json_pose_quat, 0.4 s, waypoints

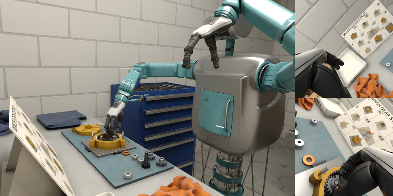R 552 -194 889, 3 0 -100, 85 52 2, 23, tips 15 28 125, 22 66 125, 4 66 126. L 446 219 1212, 0 0 -100, -100 0 0, 96, tips 15 12 123, 21 -106 124, 4 -106 125. Base. Camera 903 709 1226, -49 -85 -18, -87 49 4
{"right": {"position": [0.552, -0.194, 0.889], "rotation": [0.011, 0.489, 0.872, 0.008], "gripper": 0.023, "thumb": [0.015, 0.028, 0.125], "index": [0.022, 0.066, 0.125], "middle": [0.004, 0.066, 0.126]}, "left": {"position": [0.446, 0.219, 1.212], "rotation": [0.000, 0.707, -0.707, 0.000], "gripper": 0.096, "thumb": [0.015, 0.012, 0.123], "index": [0.021, -0.106, 0.124], "middle": [0.004, -0.106, 0.125]}, "base": [0.000, 0.000, 0.000]}

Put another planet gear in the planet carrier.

{"right": {"position": [0.521, -0.136, 0.920], "rotation": [0.007, 0.461, 0.887, 0.002], "gripper": 0.028, "thumb": [0.016, 0.025, 0.125], "index": [0.022, 0.068, 0.125], "middle": [0.004, 0.069, 0.126]}}
